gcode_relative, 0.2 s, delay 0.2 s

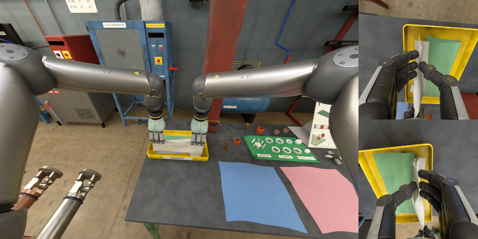R 567 -39 102, 0 1 -100, -100 -2 0, 0, tips 0 -10 143, 23 9 147, 0 8 144, -23 8 147. L 559 154 102, 0 1 -100, 100 2 0, 0, tips 0 9 144, 23 -8 147, 0 -8 145, -23 -8 147. Base. Head 6 37. Camera 142 9 560, 79 8 -61, 10 -100 0

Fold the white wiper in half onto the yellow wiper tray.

T1 G91 G1 X3.5 Y-0.2 Z-2.4 A0.0 B0.0 C0.0 S0.0
T2 G91 G1 X3.5 Y0.2 Z-2.3
